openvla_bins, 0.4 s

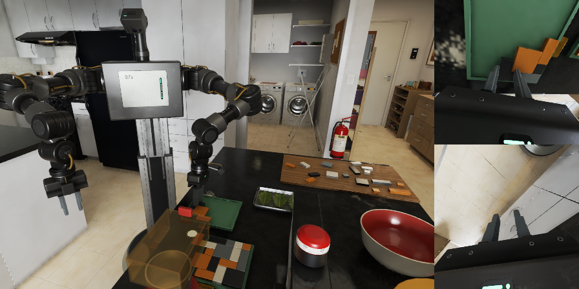R -476 212 793, 0 93 36, 79 -22 57, 30. L -76 224 952, -6 98 18, -29 15 -94, 30. Base. Camera 1496, 0 -93 -36

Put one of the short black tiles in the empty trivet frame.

128 128 128 128 128 128 69 130 119 129 128 128 128 69 128 128 128
